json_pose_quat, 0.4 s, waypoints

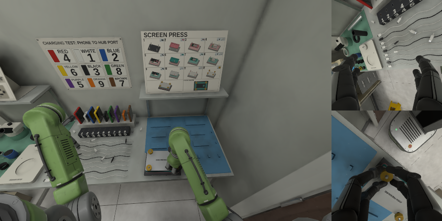R 388 -38 68, 0 0 -100, -72 69 0, 5, tips 18 -15 147, 18 6 143, -18 15 146, -18 -6 143. L 417 505 223, 19 47 -86, -26 -82 -50, 126, tips 18 74 147, 18 -74 146, -18 -74 146, -18 74 147. Base. Camera 116 4 715, 74 3 -67, 4 -100 0
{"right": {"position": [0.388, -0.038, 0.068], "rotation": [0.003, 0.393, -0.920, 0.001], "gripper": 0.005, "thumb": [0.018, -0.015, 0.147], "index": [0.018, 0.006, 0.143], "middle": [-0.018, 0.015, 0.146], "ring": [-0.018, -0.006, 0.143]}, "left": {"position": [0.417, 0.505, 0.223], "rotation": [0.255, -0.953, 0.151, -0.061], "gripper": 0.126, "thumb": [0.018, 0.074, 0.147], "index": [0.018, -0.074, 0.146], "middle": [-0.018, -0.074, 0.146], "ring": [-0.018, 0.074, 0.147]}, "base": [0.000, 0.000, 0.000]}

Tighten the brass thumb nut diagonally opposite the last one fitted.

{"right": {"position": [0.388, -0.039, 0.069], "rotation": [0.003, 0.193, -0.981, 0.001], "gripper": 0.000, "index": [0.018, 0.001, 0.141], "ring": [-0.018, 0.000, 0.141]}, "left": {"middle": [-0.018, -0.074, 0.147]}}
